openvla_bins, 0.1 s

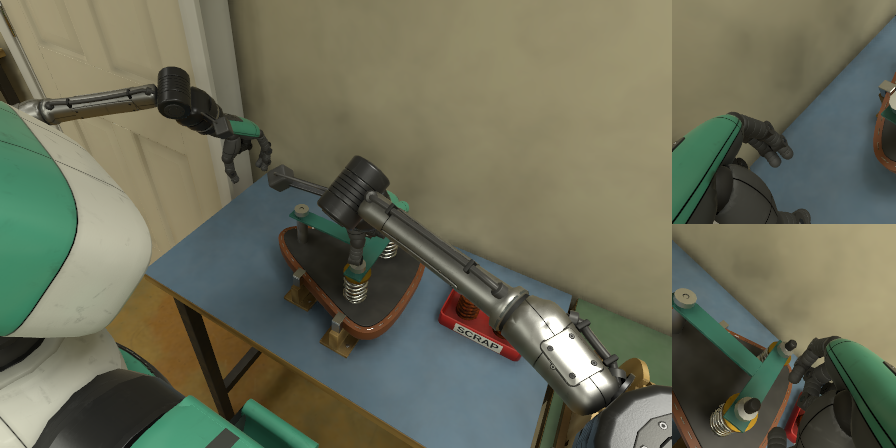R 44 30 669, -1 70 71, 39 -66 65, 28, tips 15 18 108, 16 78 109, 6 43 73, -9 40 65, -21 39 59. L -176 -109 859, -2 72 69, -71 48 -52, 50, tips 15 -14 124, 24 -79 126, 7 -79 125, -10 -40 66, -22 -39 60. Base. Camera 1514, 2 -73 -69

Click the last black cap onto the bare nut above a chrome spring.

133 128 111 126 130 131 85 128 128 128 128 128 128 128 128 128 128 128 128 128 128 128 128 128 128 128 128 128 133 128 128 128 128 128 128 128 128 128 128 128 128 128 128 128 128 128 128
